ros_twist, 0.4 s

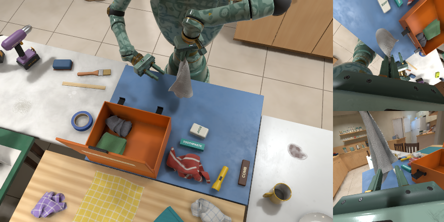R 383 -68 204, 42 91 -3, 91 -42 0, 35. L 392 48 382, 4 -15 -99, 55 -82 15, 3. Base. Camera 1169 197 1368, -46 -14 -88, -25 97 -2

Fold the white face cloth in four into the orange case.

right_twist: {linear: {x: 0.000, y: 0.000, z: 0.000}, angular: {x: 0.00, y: 0.00, z: 0.00}}
right_gripper: {position: 0.035}
left_twist: {linear: {x: 0.000, y: 0.000, z: 0.000}, angular: {x: 0.00, y: 0.00, z: 0.00}}
left_gripper: {position: 0.000}
cmd_vel: {linear: {x: 0.000, y: 0.000}, angular: {z: 0.000}}
